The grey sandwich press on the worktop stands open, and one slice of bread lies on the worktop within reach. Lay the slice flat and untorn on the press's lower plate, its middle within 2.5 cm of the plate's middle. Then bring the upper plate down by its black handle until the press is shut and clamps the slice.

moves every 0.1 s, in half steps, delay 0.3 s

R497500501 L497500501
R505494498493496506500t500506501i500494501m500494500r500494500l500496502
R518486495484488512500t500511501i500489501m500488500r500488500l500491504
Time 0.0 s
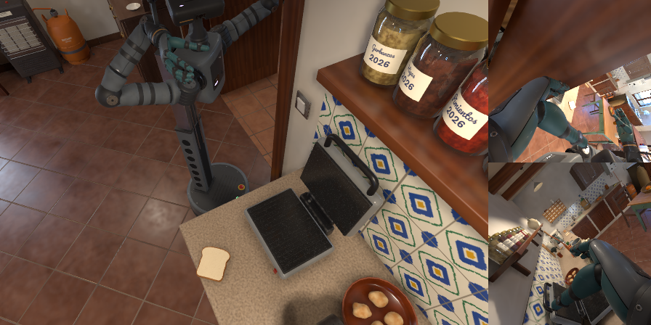C554 R465617423595517472473495404096t515488623i521606624m504606625r487607622l472604602e386652429 L522609513437516424424469557096t515512623i521394624m504394625r487393622l472396602e523657584

R517488492486488511500t500511501i500488501m500488500r500488500
R506494496493494506500t500512500i500488500m500488500r500488500
Rt500512500i500489500m500488500r500488500l501495503
Rt500512500i500489500m500488500r500488500l501491503
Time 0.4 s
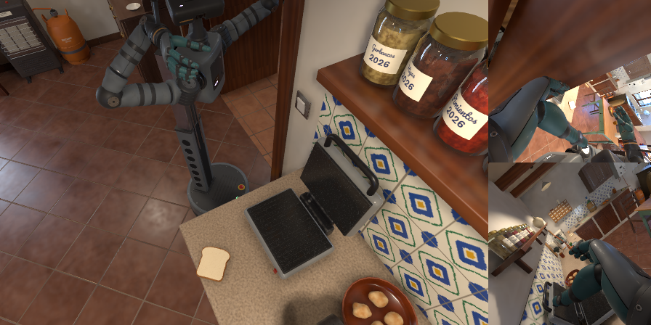C554 R468615422595522477480486403082t515498624i521595626m504596625r488596622l472597606e388652427 L522609513437516424424469557096t515512623i521394624m504394625r487393622l472396602e523657584

Rt500504500i500499500m500499500r500494500l501490503
R497500501t501515499i500493500m500497500r500495500l500490501
Rt500503500i500496500m500496500l500495500
R497500501t500502500i500496500m500495500l500497500
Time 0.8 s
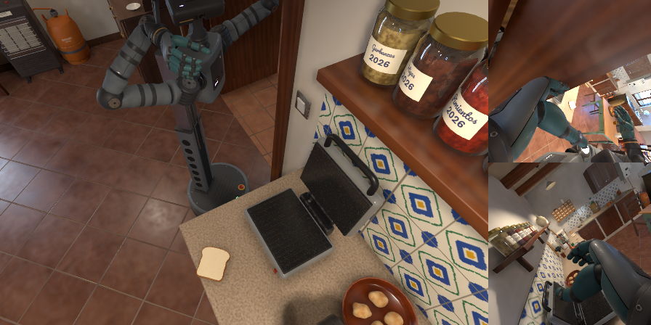C554 R468615422595522477480485403058t515510624i521583626m504583625r488583622l473588609e388652426 L522609513437516424424469557096t515512623i521394624m504394625r487393622l472396602e523657584

Rt500503500i500497500m500498500
R495500502t500499500i500500499m500499500
Rm500499500
Ri500501500
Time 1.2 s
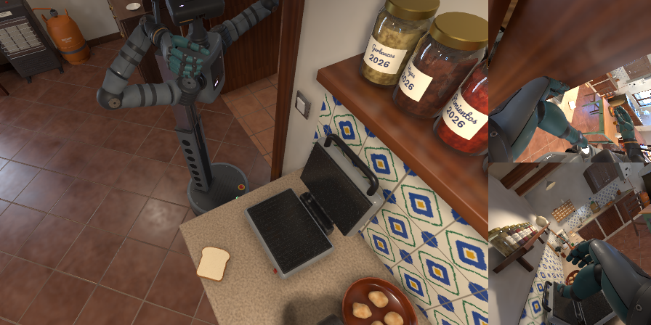C554 R468615422595522477480485403050t515515624i521579626m504580625r488580622l473582609e388652426 L522609513437516424424469557096t515512623i521394624m504394625r487393622l472396602e523657584

hold
R500498500499498502500
R503496499497496503500
R506494496491494505500
R511492494488492508500e518502473
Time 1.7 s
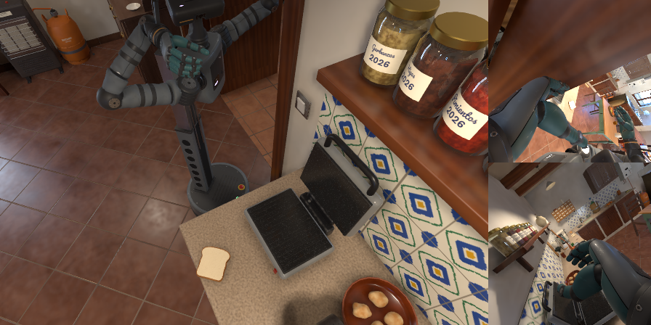C554 R468615422595522477480485403050t515515624i521579625m504580625r488580622l473582609e388652426 L522609513437516424424469557096t515512623i521394624m504394625r487393622l472396602e523657584

R517490492484490511500e525500467
R521488487481488513500e528502466
R522486484478486514500e532506462
R524486476476486515500e539510456
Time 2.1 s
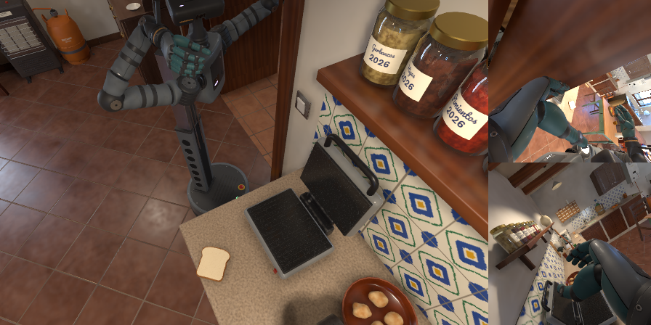C554 R470614421595525480485479403049t515515624i521579625m504580625r488580622l473582609e390652423 L522609513437516424424469557096t515512623i521394624m504394625r487393622l472396602e523657584

R527490468473486517500e545516452
R530494461471486516500e550524452
R533498451471488516500e554530452
R534504438471490516500e556540453
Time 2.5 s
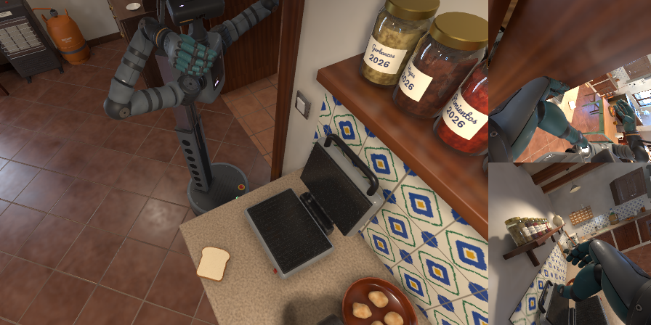C554 R475611417593533485499462407049t515515624i521579625m504580625r488580622l473582609e397653415 L522609513437516424424469557096t515512623i521394624m504394625r487393622l472396602e523657584

R534514428470494518500e559546456
R534526419471496520500e561552461
R532540407473500521500
R530556397475504522500
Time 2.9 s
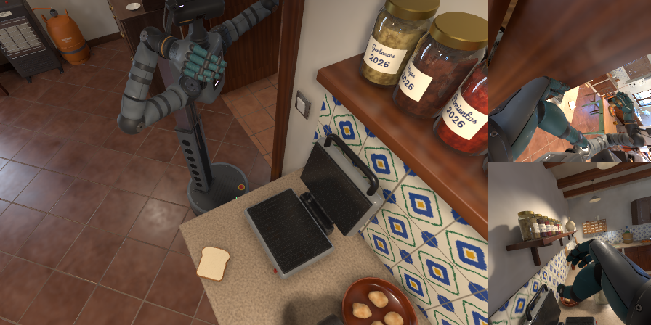C554 R483611406590542486513444418050t515515624i521579625m504580625r488580622l473582609e409660404 L522609513437516424424469557096t515512623i521394624m504394625r487393622l472396602e523657584

R528574392475508526500e551578483 Le501500498
R523594388478510530500e544580493
R515614386483512534500e539586502
R505630391483514538500e535590511
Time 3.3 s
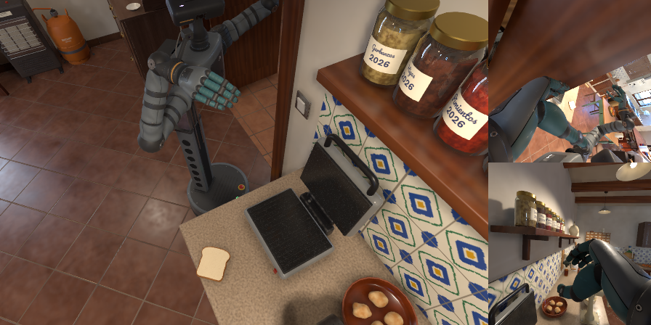C554 R490621385582552477524432431050t515515624i521579625m504580625r488580622l473582609e422674397 L522609513437516424424469557096t515512623i521394624m504394625r487393622l472396602e523657584

R495648397485514544500
R485660410490512548500
R473670422493510551500e510580533
R462674437494508552500e507578538
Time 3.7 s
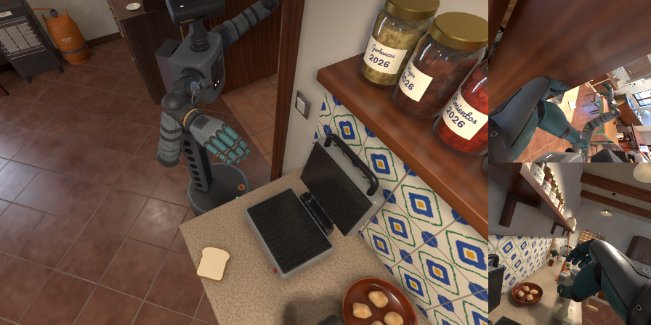C554 R494646358564567463537431438050t515515624i521579625m504580625r488580622l473582609e431693397 L522609513437516424424469557096t515512623i521394624m504394625r487393622l472396602e523657584

R454674456498506554500e501570542
R446666469501504553500e496562544
R439656484502502551500e493554545
R436644496504498550500e491546544
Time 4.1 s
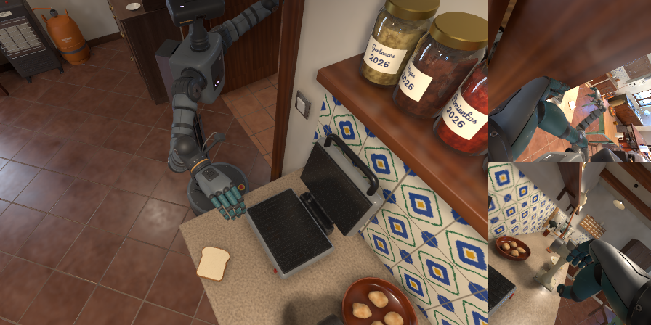C554 R487685340532583455556445438050t515515624i521579625m504580625r488580622l473582609e434712404 L522609513437516424424469557096t515512623i521394624m504394625r487393622l472396602e523657584

R437628505507496544500e493538541
R441610511507496538500e493532536
R446590513505496533500e493526532
R456570516506496527500e493520525
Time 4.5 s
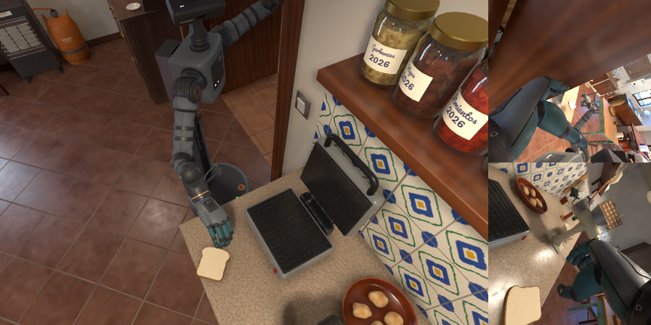C554 R473721335497590456572472437050t515515624i521579625m504580625r488580622l473582609e432725415 L522609513437516424424469557096t515512623i521394624m504394625r487393622l472396602e523657584

R465552515505498519500e496514520
R475534511503498512500e497508512
R489514506501500507500
R497504503501500503500
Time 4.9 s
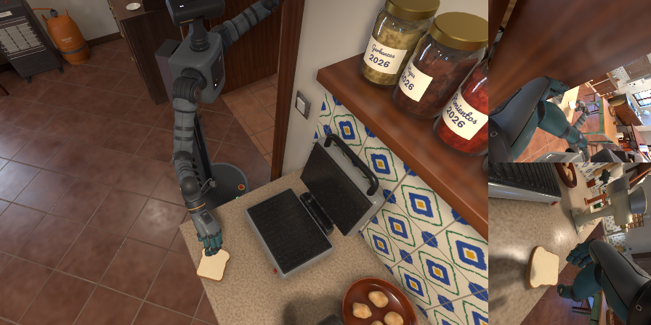C554 R460743338474588461579496439050t515515624i521579625m504580625r488580622l473582609e430732423 L522609513437516424424469557096t515512623i521394624m504394625r487393622l472396602e523657584

hold
hold
hold
hold
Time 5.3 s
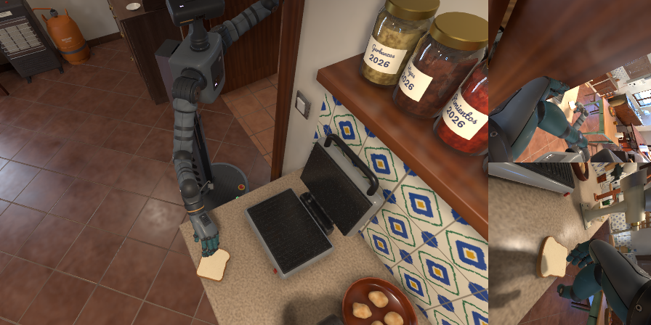C554 R457747339470587461580500439050t515515624i521579625m504580625r488580622l473582609e429732424 L522609513437516424424469557096t515512623i521394624m504394625r487393622l472396602e523657584

R500496504
hold
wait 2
R497508501
R498520499
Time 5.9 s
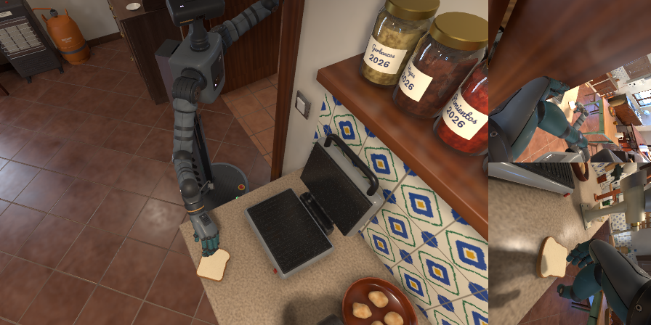C554 R457746339471587461580500439050t515515624i521579625m504580625r488580622l473582609e429732424 L522609513437516424424469557096t515512623i521394624m504394625r487393622l472396602e523657584

R500534496
R500542496
R499542497
R498536499
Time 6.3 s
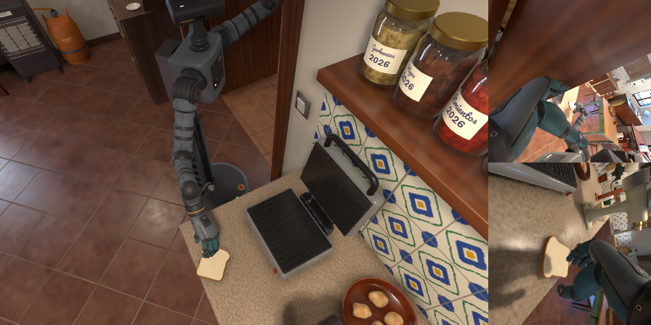C554 R457750338471588462580500439050t515515624i521579625m504580625r488580622l473582609e429732425 L522609513437516424424469557096t515512623i521394624m504394625r487393622l472396602e523657584

R499526502
R498518504
R493510510
R488502517
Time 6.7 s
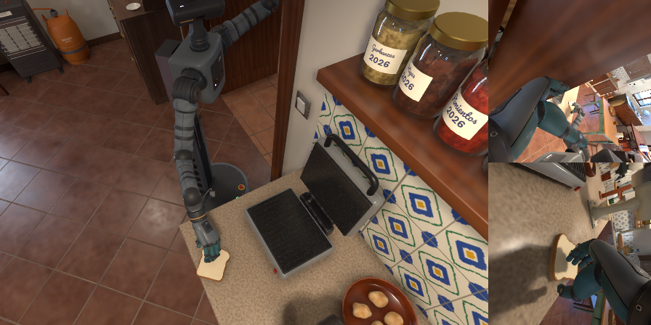C554 R458759337471588462580500439050t515515624i521579625m504580625r488580622l473582609e430734427 L522609513437516424424469557096t515512623i521394624m504394625r487393622l472396602e523657584

R482498527
R475498537500502500500
R467500549
R464500556
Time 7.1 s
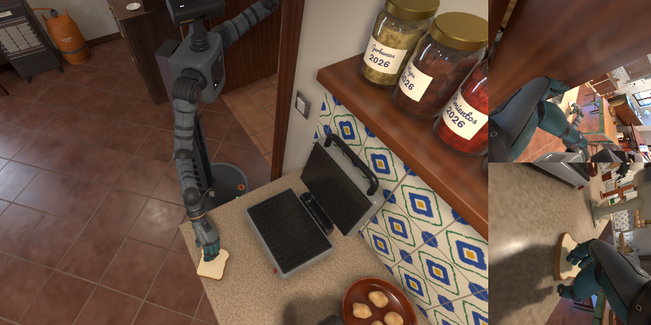C554 R455760340471587461580500440050t515515624i521580625m504580625r488580622l473582609e428736431 L522609513437516424424469557096t515512623i521394624m504394625r487393622l472396602e523657584

R464500563
R464500563
R464500561501500498500
R466502557500500496500e480506559
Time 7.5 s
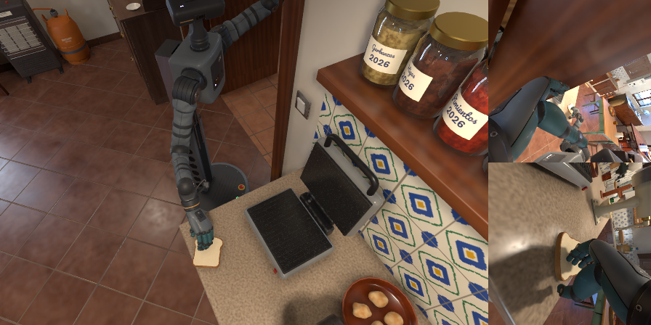C554 R448760352470587461579500439050t515515624i521580625m504580625r488580622l473582609e422739442 L522609513437516425424469557096t515512623i521394624m504394625r487393622l472396602e523657584

R472504544500498485500e486504553
R478506530501498472500
R480508520500498465500
R481510518498498464500
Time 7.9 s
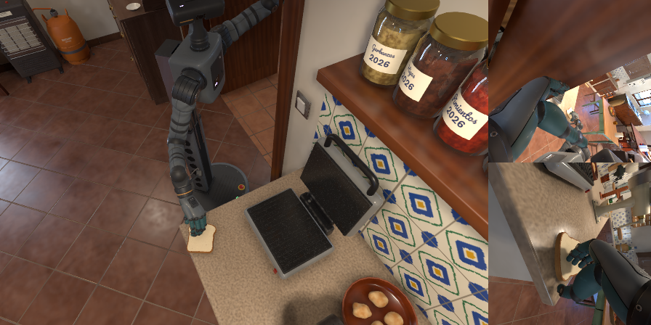C554 R442761363474588461579497439050t515515624i521580625m504580625r488580622l473582609e417740452 L522609513436516425424469557096t515512623i521394624m504394625r487393622l472396602e523657584

R481510518498496464500i501499500
R484510517498494464500
R485510515496492463500
R486512516496492463500
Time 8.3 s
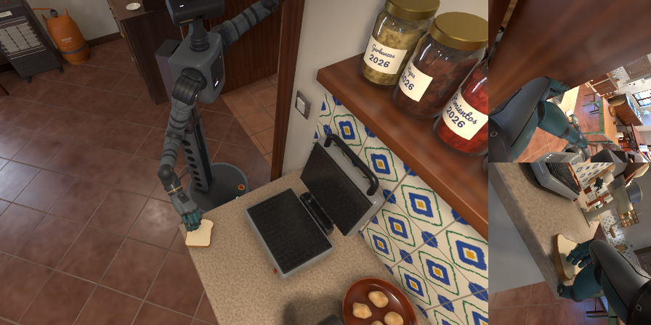C554 R439763368501592460576473441050t515515624i521580625m504580625r488580622l473582609e413739463 L522609513437516424424469557096t515512623i521394624m504394625r487393622l472396602e523657584

R485512513497492466500
R487510514497490468500
R490508513498490471500i499499500
R490506513498492475500
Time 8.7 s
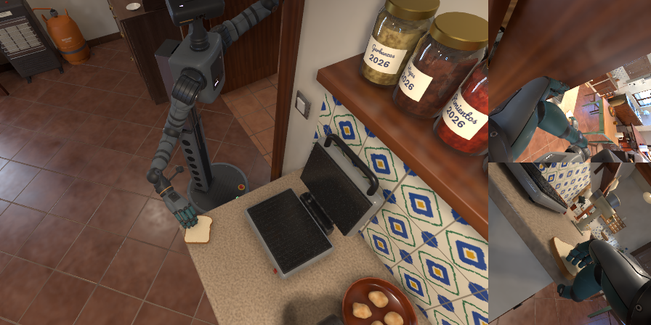C554 R437765371525587458571454446050t515515624i522580625m504580625r488580622l473582609e411738466 L522609513437516424424469557096t515512623i521394624m504394625r487393622l472396602e523657583

R491504511497494481500
R491504509498494484500
R492502508497494488500m500499500
R495502507497496492500
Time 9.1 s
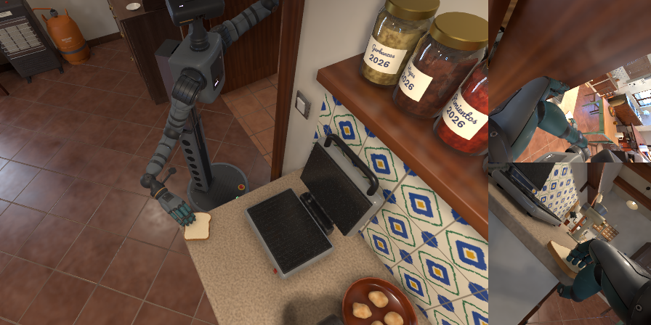C554 R436766374545579459563439452050t515515624i521579626m504580625r488580622l473582609e412739465 L522609513437516424424469557096t515512623i521394624m504394625r487393622l472396602e523657583

hold
R497500503501500498500
hold
hold
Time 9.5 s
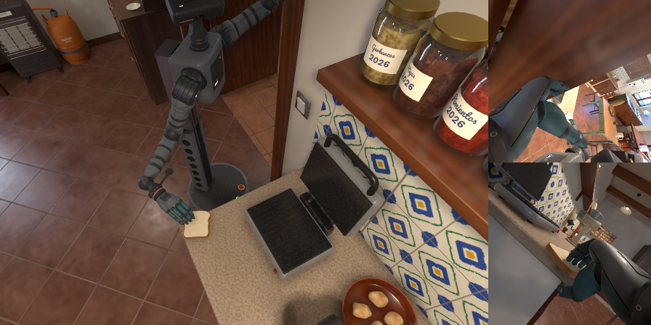C554 R435766375553574459559433455050t515515624i521579626m504579625r488580622l473582609e412739464 L522609513437516424424469557096t515512623i521394624m504394625r487393622l472396602e523657583

hold
Rm500499499
R500502500
R498504499
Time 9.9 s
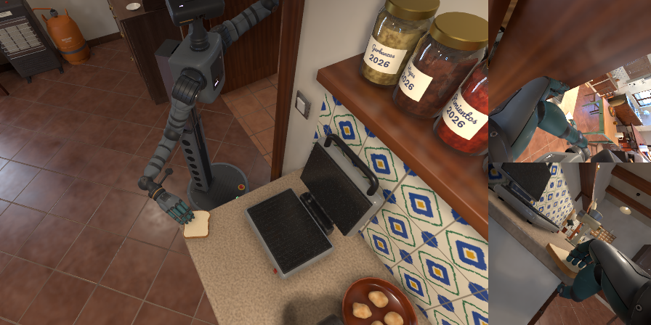C554 R435766375553574459559433455050t515515624i521579626m504579625r488580622l473582609e412739464 L522609513437516424424469557096t515512623i521394624m504394625r487393622l472396602e523657583

hold
hold
Ri501500500
Rm500500501
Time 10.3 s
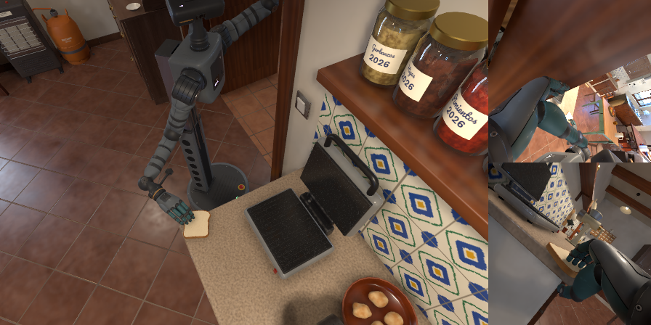C554 R435767375553574459559433455049t515515624i521579626m504579625r488580622l473582609e412739464 L522609513437516424424469557096t515512623i521394624m504394625r487393622l472396602e523657583

hold
hold
Ri499500500
hold
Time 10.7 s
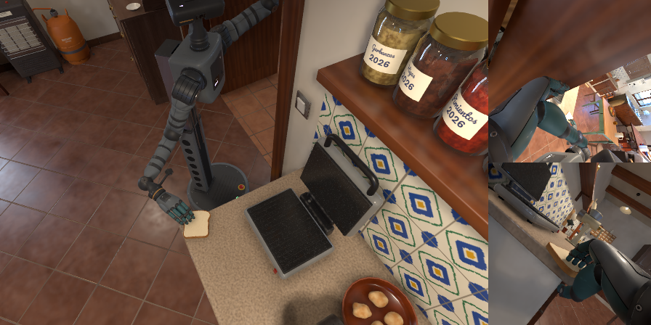C554 R435767375553574459559433455050t515515624i522580626m504579625r488580622l473582609e412739464 L522609513437516424424469557096t515512623i521394624m504394625r487393622l472396602e523657583

R500498500t500506500i500494500m500494500r500494500l500496500
R503496499497500497500t500511500i500488500m500488500r500489500l500490500
R503496499496500494500t500512500i500488500m500487500r500488500l500489500
R501498498496500494500t500511500i500487500m500487500r500487500l500489500
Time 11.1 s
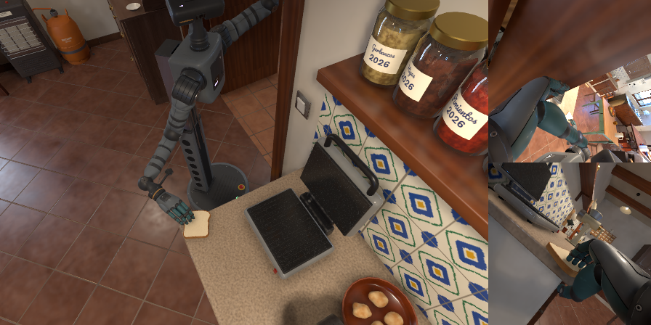C554 R435767375553574459559433455050t515515624i521580626m504579626r488580622l473582609e412739464 L522609513437516424424469557096t515512623i521394624m504394625r487393622l472396602e523657583

R501498498496500494500t500510500i500486499m500486499r500487500l500489500
R501498498496500494500t500510500i500492499m500493499r500494500l500489500
R501498498495500496500t500503500i500492499m500492499r500493499l500494500
R501500498495500496500t500504500m500495499l500496500
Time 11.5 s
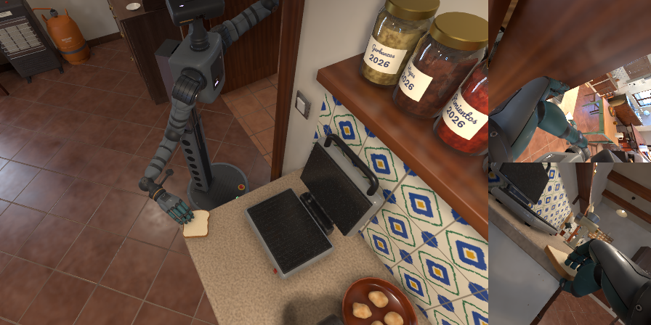C554 R436765375556571457556429457024t515528624i521567626m504566626r487566622l473569610e413739463 L522609513437516424424469557096t515512623i521394624m504394625r487393622l472396602e523657583

R501500498496500494500t500502499i500497499m500497499r500492499l500495500
R501498498496500494500t500505499i500497499m500497499r500493500l500495500
R502498496496500494500t500505499i500497499l500496500
R502498496496500494500
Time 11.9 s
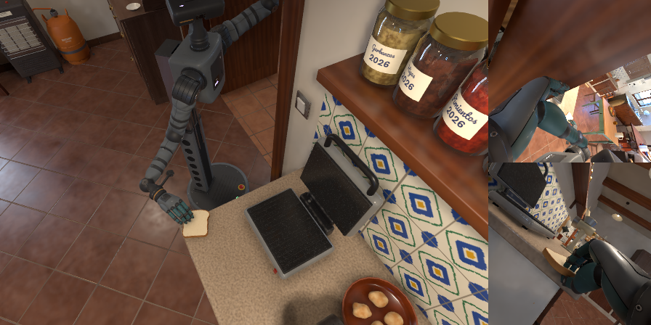C554 R436764374559567454553425460011t515534625i521559626m504559626r487559622l472560610e414740462 L522609513437516424424469557096t515512623i521394624m504394625r487393622l472396602e523657583

R501498498496500494500
R503498499496500494500t500502499i499497499m500498499r500498499l500499500
R503498497496500494500r500498499
R502498496496500494500
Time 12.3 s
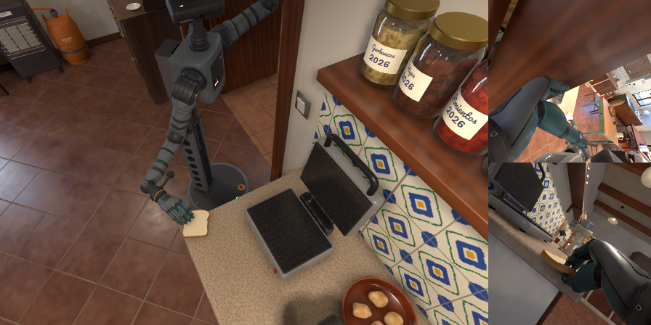C554 R437764373562562452550422462005t516537624i521558625m504557625r487554622l472555610e416740461 L522609513437516424424469557096t515512623i521394624m504394625r487393622l472396602e523657583

R502496496i500498500
hold
R503496499498500499500
hold
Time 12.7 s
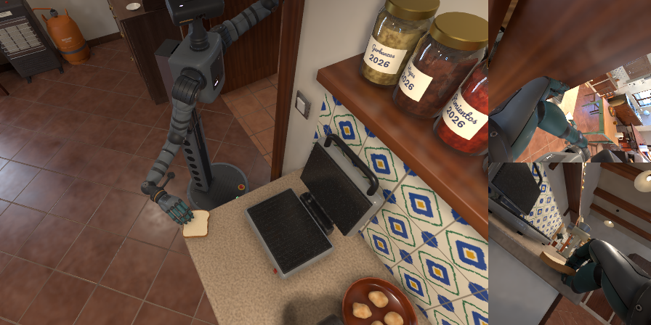C554 R438763373564558451546419464006t516536624i521556625m504556625r487553622l472554610e417741460 L522609513437516424424469557096t515512623i521394624m504394625r487393622l472396602e523657583

R503490497
R507478494
R512462492498498499500
R517446490498496499500
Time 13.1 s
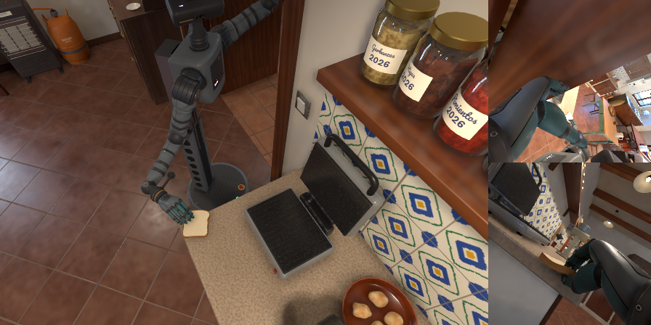C554 R438763373564558450546419464006t516535624i521556625m504556625r487553622l472554610e417741461 L522609513437516424424469557096t515512623i521394624m504394625r487393622l472396602e523657583

R520436489
R522424490501498498500
R521416492501496498500
R521416492498496499500
